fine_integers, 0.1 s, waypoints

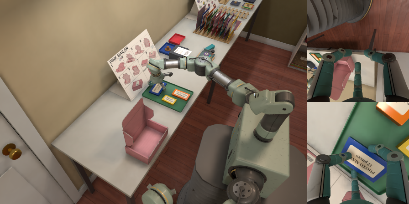R 598 -469 23, -3 -29 -96, 8 95 -29, 59, tips 0 -26 142, 42 11 146, -42 11 145. L 318 264 175, 6 -37 -93, -16 91 -38, 35, tips 0 26 147, 23 -13 147, -22 -13 146. Base. Camera 228 570 1105, 24 -62 -75, -93 -36 0
59755,-46874,2347,-1342,-30869,4590,5908,0,-2587,14198,4185,1137,14554,-4189,1133,14523,31798,26424,17505,-2660,30408,-5949,3542,0,2573,14667,2253,-1267,14666,-2207,-1288,14641,0,0,0

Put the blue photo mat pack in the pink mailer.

59790,-46803,2452,-1494,-30872,4726,7914,0,-4665,14615,4009,2775,14659,-4162,2534,14734,31823,26465,17490,-2661,30399,-5952,3594,0,2597,14675,2286,-1276,14677,-2255,-1321,14664,-54,-2,0
